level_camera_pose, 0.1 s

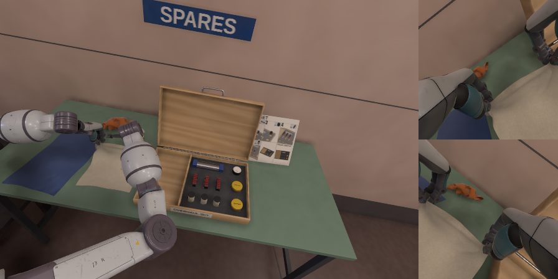R -288 819 777, 0 100 1, -3 -1 100, 0, tips 22 48 153, 30 63 155, 7 59 152. L -501 821 788, 1 100 0, -15 0 -99, 0, tips 19 -59 150, 32 -67 154, 4 -67 153. Base. Camera 928, 9 67 74, 99 -13 0
R428705444500600501497499600000t500500500i500500500m500500500 L375705447501600500485500401000t500500500i500500500m500500500 B500500500

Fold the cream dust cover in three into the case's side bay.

R428703444500600501497499600000t505539482i497473487m500492495 L375703447500600500485500401000t507475487i497522490m502511495
